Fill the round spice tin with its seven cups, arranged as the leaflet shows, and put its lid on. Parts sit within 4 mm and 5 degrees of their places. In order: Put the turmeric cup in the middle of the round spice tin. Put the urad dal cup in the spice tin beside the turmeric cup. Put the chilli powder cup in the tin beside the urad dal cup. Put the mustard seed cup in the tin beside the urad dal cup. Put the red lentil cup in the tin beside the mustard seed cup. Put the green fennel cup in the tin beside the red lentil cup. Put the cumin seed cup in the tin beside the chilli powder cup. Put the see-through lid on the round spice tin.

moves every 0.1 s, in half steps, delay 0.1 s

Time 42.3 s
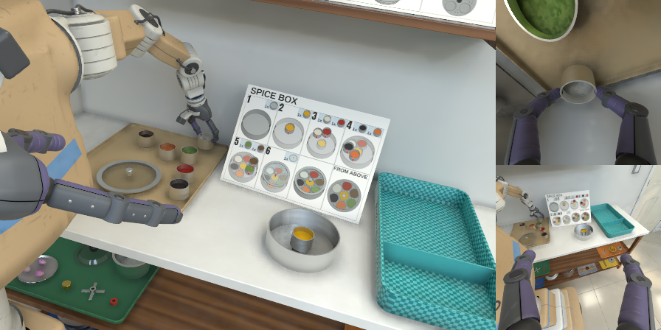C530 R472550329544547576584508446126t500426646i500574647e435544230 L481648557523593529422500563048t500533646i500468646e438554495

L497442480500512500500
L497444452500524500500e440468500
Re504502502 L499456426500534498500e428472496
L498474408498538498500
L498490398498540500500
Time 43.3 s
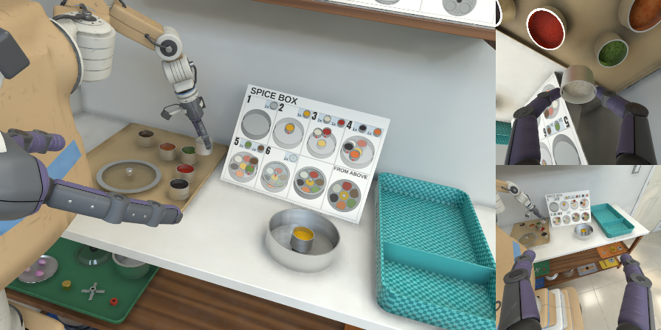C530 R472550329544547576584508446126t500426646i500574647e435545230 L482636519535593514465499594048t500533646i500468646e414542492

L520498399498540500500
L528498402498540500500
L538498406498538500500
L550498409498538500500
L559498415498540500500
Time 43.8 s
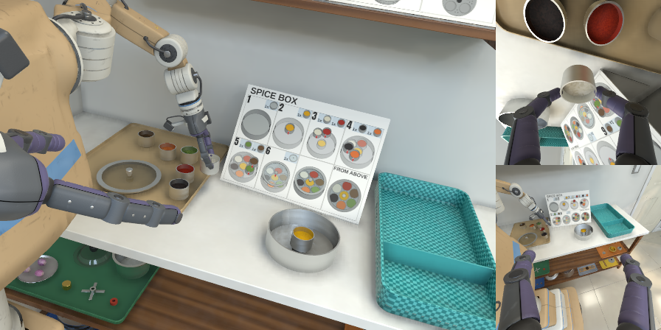C530 R472550329544547576584508446126t500426646i500574647e435545231 L490637493537593501499499600048t500533646i500468646e416542492

L565498422498540500500e571516512
L571496428498538500500e580518509
L578496437500538500500e588518505
L584496441500538498500
L586496445500538498500
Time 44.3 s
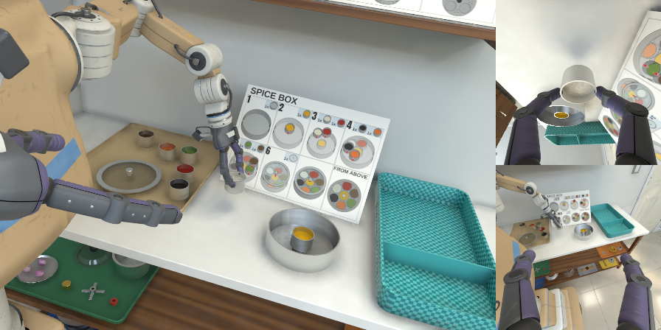C530 R472550329544547576584508446126t500426646i500574647e435544230 L509637474535593488534500594048t500533646i500468646e435545495

L586496445500538500500
L586496445500538500500
L579498449500534498500
L567498454500530498500
L554498461500526498500
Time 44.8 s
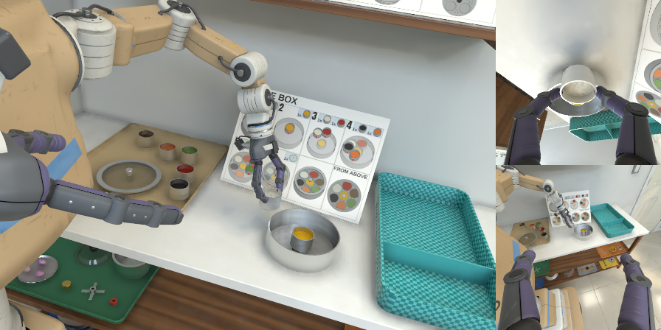C530 R472550329544547576584508446126t500426646i500574647e435544230 L533637459528593475565500576048t500533646i500468646e464550489

L540498470500518498500
L525498478500512500500
L517500483500510500500
L511498487502506498500
L504498492
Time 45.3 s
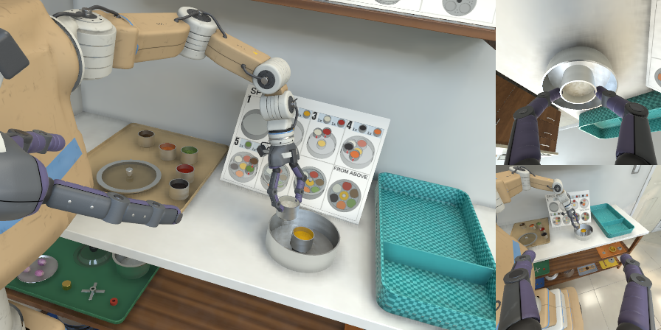C530 R472550329544547576584508446126t500426646i500574647e435544230 L541638454525593472574501568048t500533646i500468646e473551484

hold
L496496500500500500500
L496496500
hold
L498500500
L498506500
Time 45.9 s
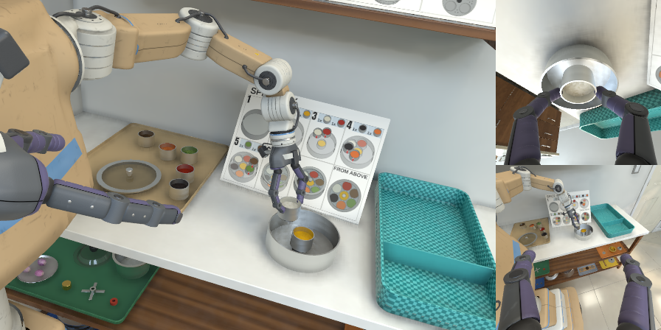C530 R472550329544547576584508446126t500426646i500574647e435544230 L541638453525593472574500567048t500533646i500468646e474551484

L498512500
L496516500
L496518500
L498522500
L498526500
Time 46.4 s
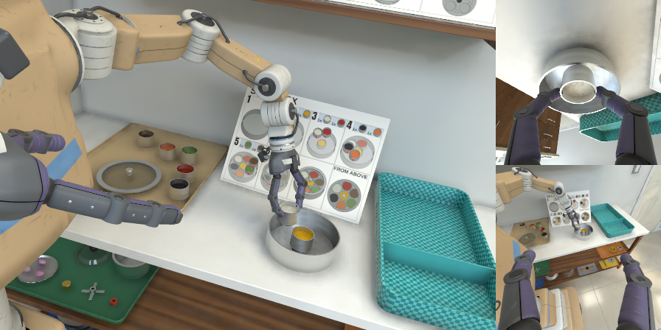C530 R472550329544547576584508446126t500426646i500574647e435544230 L541642453525593472574500567048t500533646i500468646e475553483

L496528500
L496530500
L496528500
L498520498
L498512498
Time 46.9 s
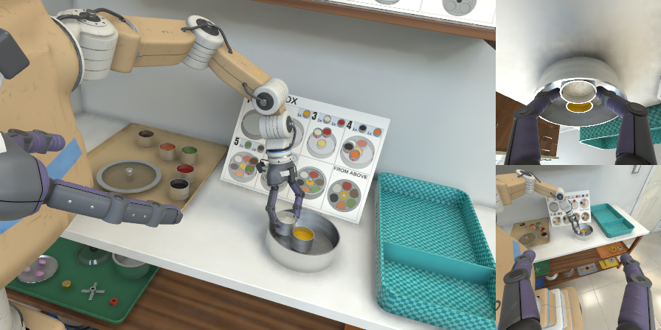C530 R472550329544547576584508446126t500426646i500574647e435544230 L541651454525593472574500567048t500533646i500468646e477556481

L498504498
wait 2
Lt500493499i500510498
L496496500t500498500i500504500
Lt500501500i500499500
L496492500t500503500i500497500
L496480500t500505500i500495500
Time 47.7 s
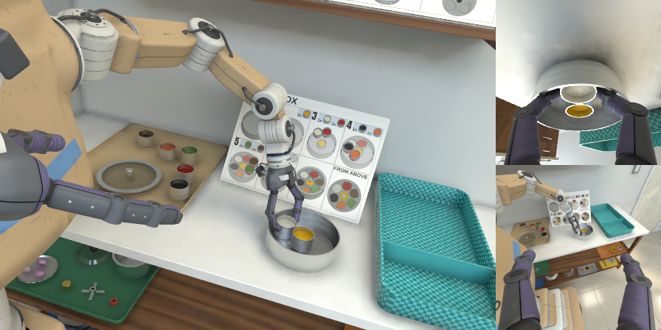C530 R472550329544547576584508446126t500426646i500574647e435544230 L541653454525593472574500567051t500534646i500467647e477556481

L496466500t500505500i500494500
L496452500500494500500t500503500
L488450503500486500500
L471456516500476502500i500499500
L452470529500468502500
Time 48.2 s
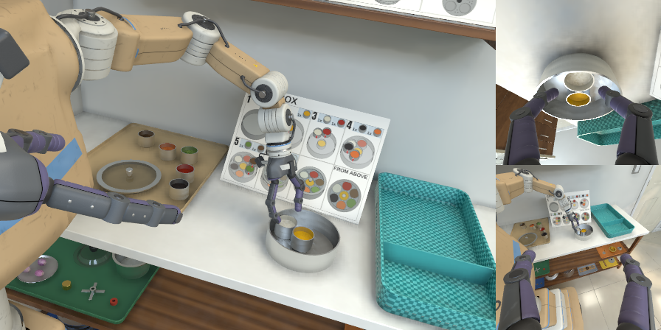C530 R472550329544547576584508446126t500426646i500574647e435544230 L540644455527593474569500572061t500539646i500461647e471552485

L444482537500464502500
L442494539500464502500
L440498538500462502500
L440498538500464502500e447490519
L442498537498464502500e447494517
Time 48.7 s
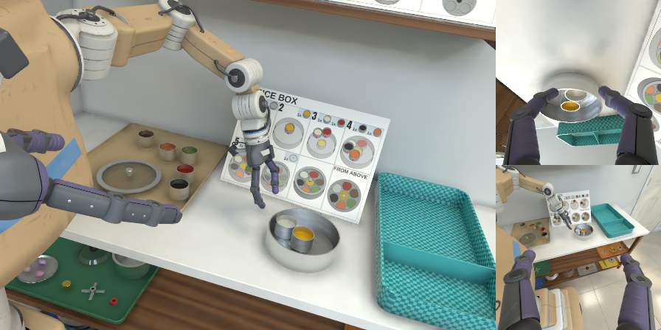C530 R472550329544547576584508446126t500426646i500574647e435544230 L527641464532593484544500590061t500539646i500461647e459548491

L440498538498464504500e447494517
L440496538500464502500
L440498538500464502500
L438500538500462502500
L442498539500464502500
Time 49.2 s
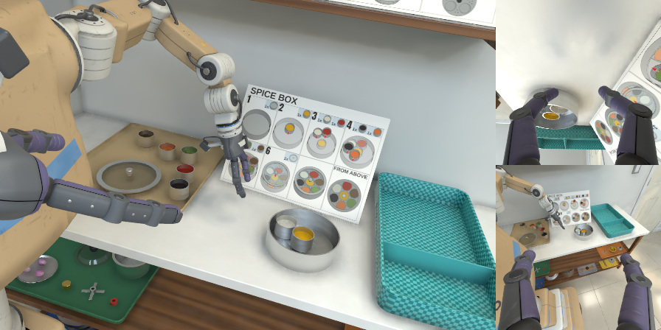C530 R472550329544547576584508446126t500426646i500574647e435544230 L512641474534594494513502599061t500539646i500461647e444546494

L442498539500464502500
L442498539500464502500e452496501
L440498538500462502500
L442498537500464502500
L442498539502464504500
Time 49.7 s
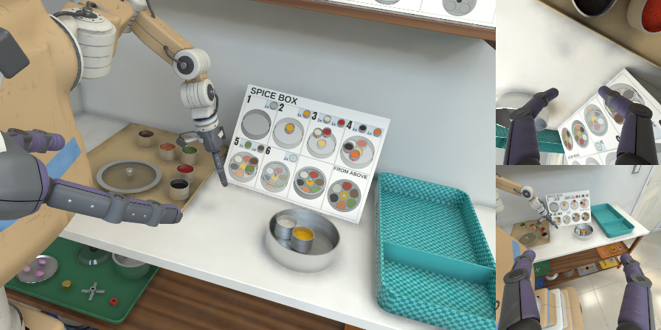C530 R472550329544547576584508446126t500426646i500574647e435544230 L495642486532594506475502597061t500539646i500461647e428542495

L444498539502464504500
L442498539500464502500
L441498541500464502500
L442498539500464502500
L446498535500466502500e468500492
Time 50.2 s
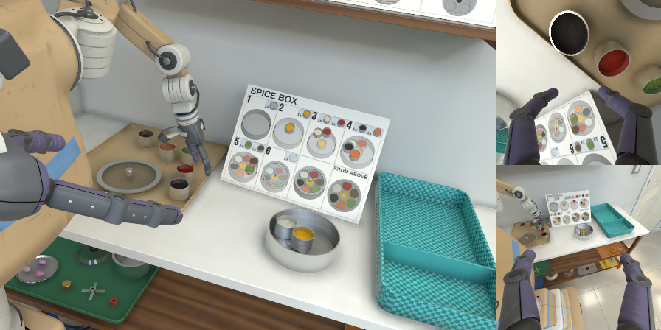C530 R472550329544547576584508446126t500426646i500574647e435544230 L481642496527595515448501585061t500539646i500461647e420540493

L456498527500472502500
L465498522502478500500
L473496516502484500500
L479496513500488502500
hold
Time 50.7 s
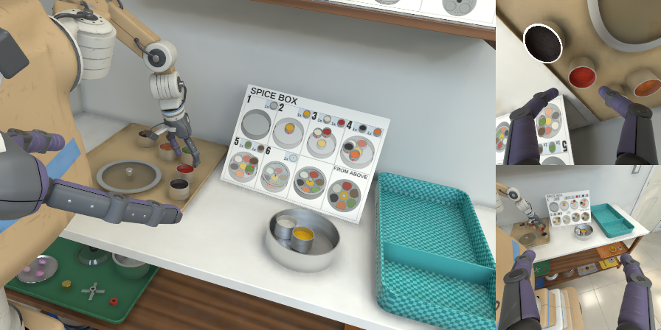C530 R472550329544547576584508446126t500426646i500574647e435544230 L471642503522595521429500571061t500539646i500461647e413539491

L494498502500498500500
hold
hold
L502512498t500505500i500496500
L506528500
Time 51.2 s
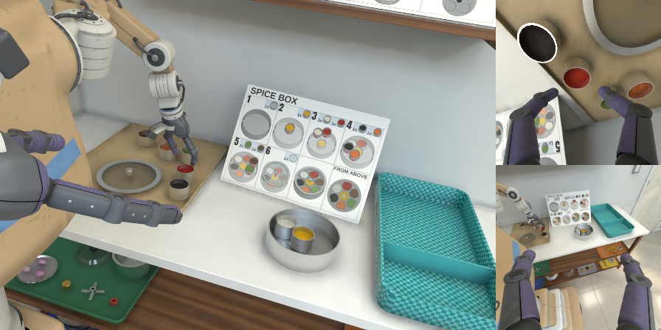C530 R472550329544547576584508446126t500426646i500574647e435544230 L469642504521595522427500569061t500539646i500461647e413539491

L508534504i500496500
L506532504t500501500
L504526504
L504522504
L502512502
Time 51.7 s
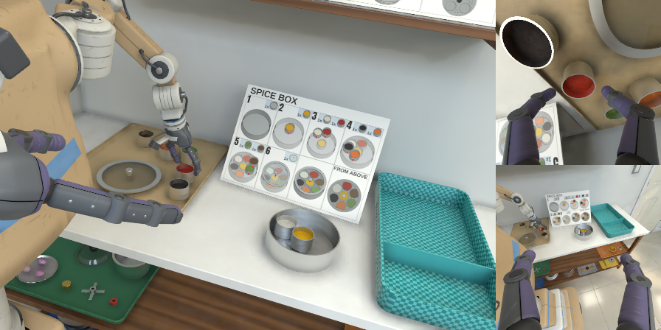C530 R472550329544547576584508446126t500426646i500574647e435544230 L471651505520595522427500569070t500543646i500457647e418544493

hold
hold
hold
Lt500488500i500512500
hold
Lt500488500i500512500
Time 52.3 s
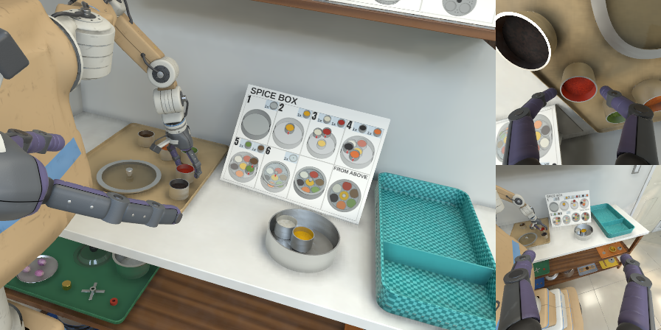C530 R472550329544547576584508446126t500426646i500574647e435544230 L472652506521595522427500569054t500535646i500465647e419545493

Lt500497499i500504499
Lt500495499i500508498
Lt500492498i500513497
Lt500491498i500513497
Lt500490498i500513497
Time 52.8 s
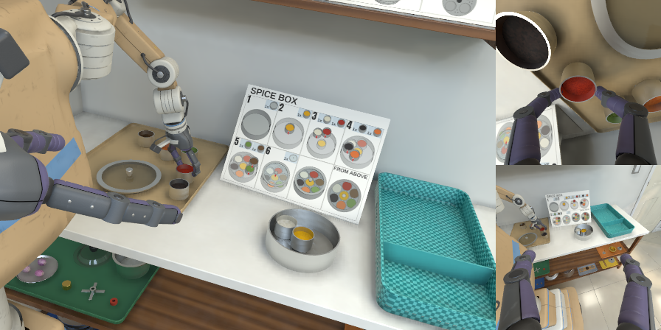C530 R472550329544547576584508446126t500426646i500574647e435544230 L472652506521595522427500569047t500532646i500469646e419545493

L498488498
L498472498
L496454498
L498442498500498500500e480476493
L515440489500494500500
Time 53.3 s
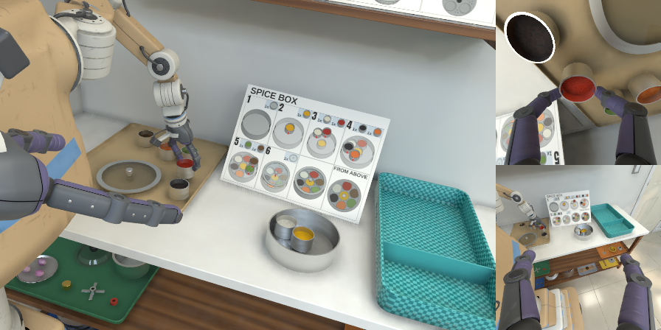C530 R472550329544547576584508446126t500426646i500574647e435544230 L472646506521595522427500569046t500531646i500469646e417542493

L544444473500492500500
L571460456500488500500
L587482447500486500500
L598494442500486500500
L598496440500486500500
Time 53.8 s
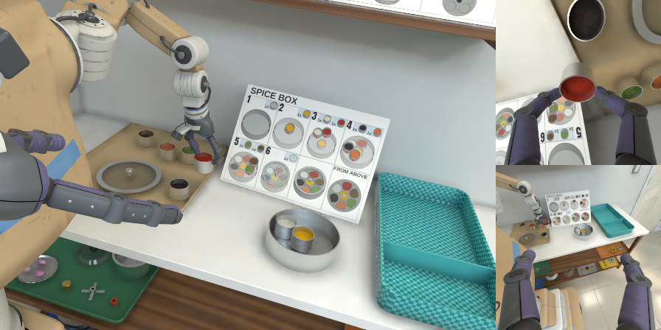C530 R472550329544547576584508446126t500426646i500574647e435544231 L488637497519595524421500561046t500531646i500469646e428540494

L596496440500484500500
L596496440502484500500
L596496442502484500500
L596496442500486500500
L596498442500486498500
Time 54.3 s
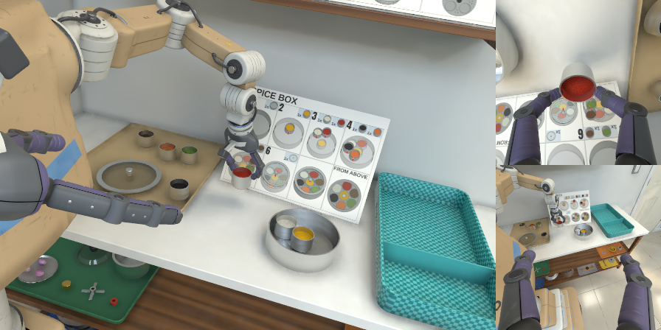C530 R472550329544547576584508446126t500426646i500574647e435544230 L517637480514596526413500549046t500531646i500469646e466550488

L594498440500486498500e606516434
L594498440502486500500e603504422
L598494440502486498500e602490410
L584500445500486498500e588486409
L575496454500488498500e567488414
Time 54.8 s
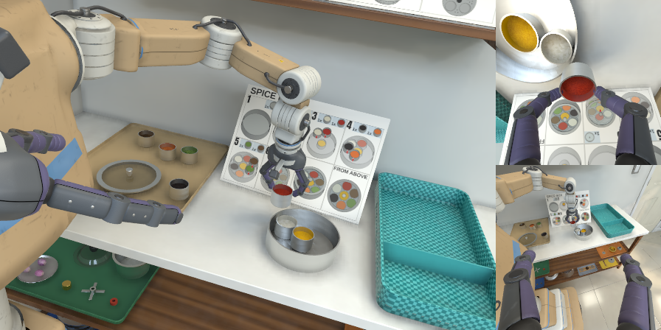C530 R472550329544547576584508446126t500426646i500574647e435544230 L540637466511596527407499538046t500531646i500469646e487552472

L562496464502492498500e555498419
L544498473502494498500
L529500480500496498500
L521500483500496498500
L513500489
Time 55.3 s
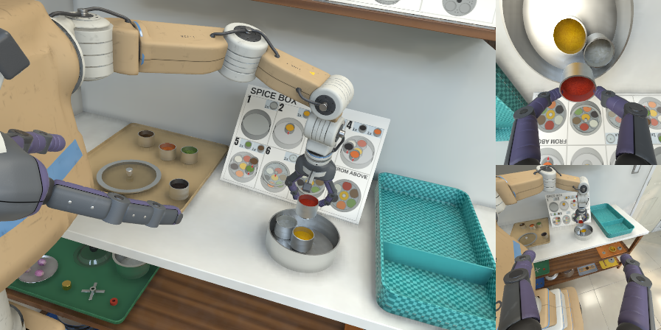C530 R472550329544547576584508446126t500426646i500574647e435544231 L554638458509595528405500531046t500531646i500469646e501551453

L504498494
hold
hold
hold
hold
hold
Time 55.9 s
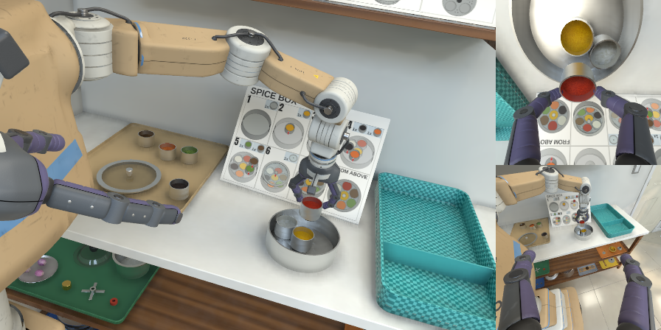C530 R472550329544547576584508446126t500426646i500574647e435544231 L555638458509595529405500530046t500531646i500469646e502552451

L494496500
hold
hold
L496496500
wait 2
L498500500496500502500
L500506500494500502500
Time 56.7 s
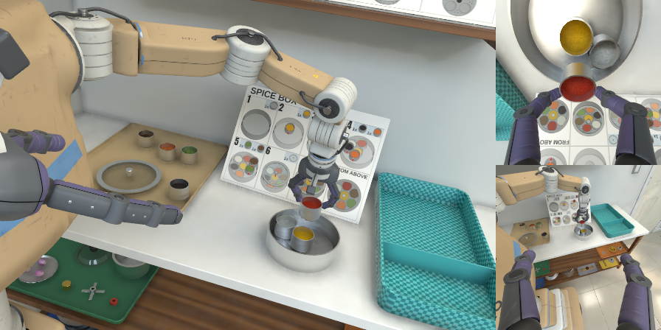C530 R472550329544547576584508446126t500426646i500574647e435544231 L555638458509595529405500530046t500531646i500469646e501552452

L500512500
L498514500498500500500
L496520500
L496524498
L496528498
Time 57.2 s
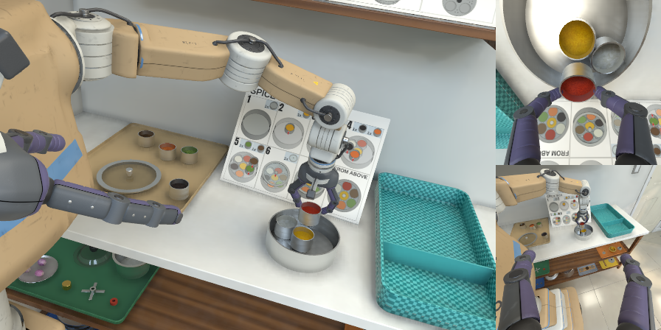C530 R472550329544547576584508446126t500426646i500574647e435544231 L555643458508596526405500530046t500531646i500469646e502554450

L496530500
L496528500
L496524498
L496516498
L496508498
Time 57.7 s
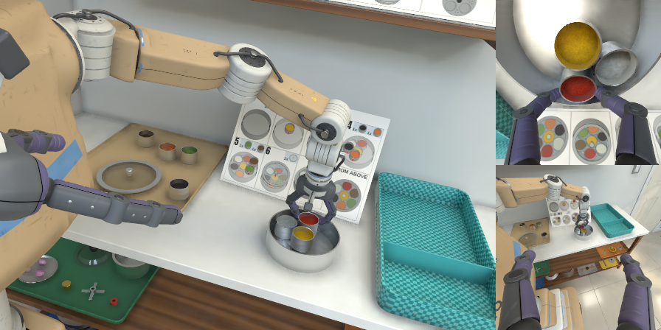C530 R472550329544547576584508446126t500426646i500574647e435544231 L556652458508596526405500530046t500531646i500469646e502559447

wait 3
Lt500495499i500507499
L496494500t500499500i500501500
Lt500502500i500498500
L496492500t500504500i500496500
L496480500i500496500
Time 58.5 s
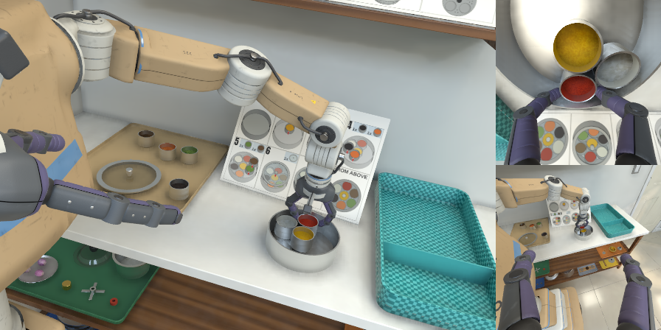C530 R472550329544547576584508446126t500426646i500574647e435544231 L556652458508596526405500530049t500533646i500468646e502560447

L496466500
L492454500500502500500t500502500
L482450503498504502500
L455456511496506504500i500499500
L429470520494508504500
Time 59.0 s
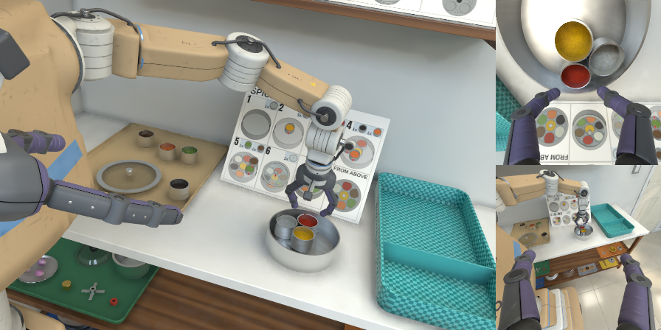C530 R472550329544547576584508446126t500426646i500574647e435544231 L554643459509597525405500532056t500537646i500464646e501555452

L406482528492510504500e440480595
L396492532492512506500e433482588
L394498532492512507500e427492578
L394500530492512507500
L392500531492512506500
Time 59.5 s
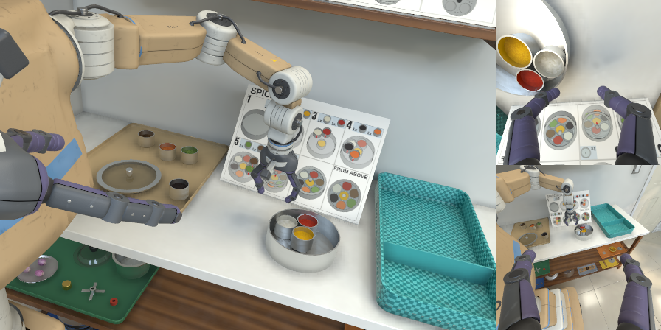C530 R472550329544547576584508446126t500426646i500574647e435544230 L529640466508598518409499542057t500537646i500464646e485550475

L394498532492512506500
L392498531492512507500
L392498531492512507500
L394498532490512505500
L394498530490510505500e398496526
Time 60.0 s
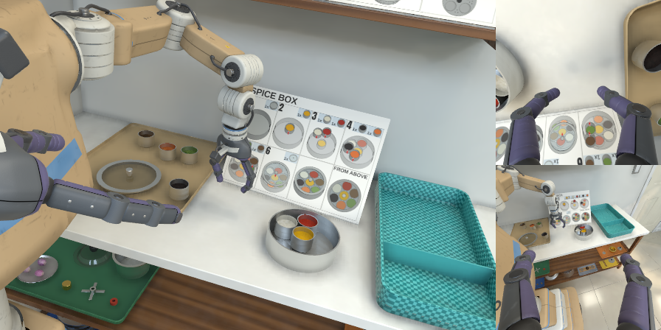C530 R472550329544547576584508446126t500426646i500574647e435544230 L502641474505599510414499552057t500537646i500464646e460549490

L396500530492510506500e401496520
L400500528492512506500e405488510
L414498525494510506500e422476505
L429496520496508504500e440482498
L445498517496506504500e448490499
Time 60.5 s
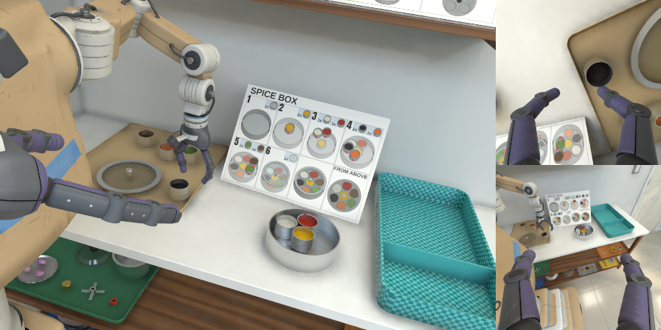C530 R472550329544547576584508446126t500426646i500574647e435544230 L476641482501600502420500560057t500537646i500464646e431545495

L459498512496504502500
L471498508498502502500
L476498507498502502500
L484496503
hold
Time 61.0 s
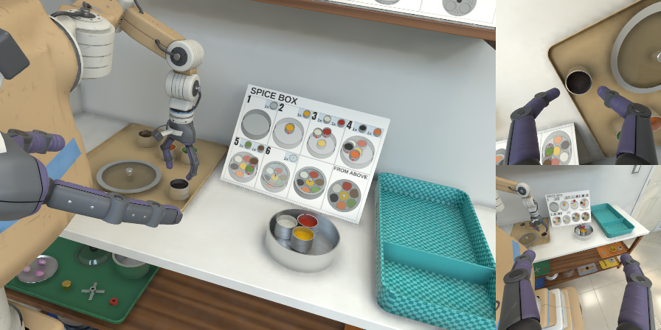C530 R472550329544547576584508446126t500426646i500574647e435544230 L469641484500600500422500562057t500537646i500464646e424544494

hold
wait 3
L500498498
hold
hold
hold
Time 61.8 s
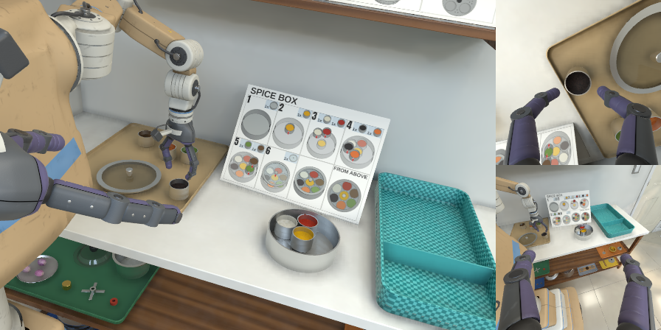C530 R472550329544547576584508446126t500426646i500574647e435544230 L469641484500600500422500562057t500537646i500464646e424544494

L496512498t500507500i500493500
L496530496
L498536496t500505500
L498536498
L496530498
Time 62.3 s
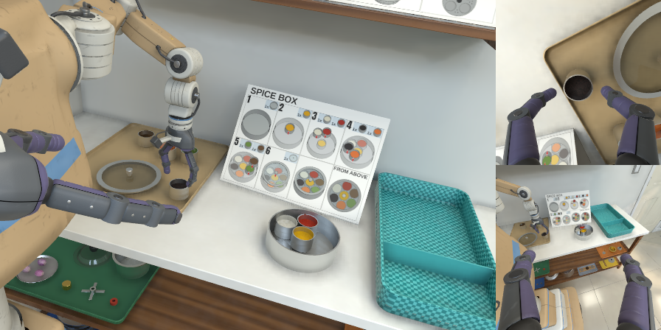C530 R472550329544547576584508446126t500426646i500574647e435544230 L469647483500600500422500562069t500543646i500458646e427545495

L498524498
L498514498
hold
hold
hold
